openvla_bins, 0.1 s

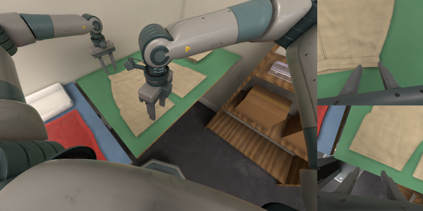R -5 20 450, 0 58 82, 51 -70 49, 67. L -317 -237 725, 0 58 81, -72 56 -40, 50. Base. Head 14 54. Camera 519, 0 -58 -82

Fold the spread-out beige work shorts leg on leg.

119 132 132 128 133 135 122 128 128 128 128 128 128 100 128 128 128 128 128
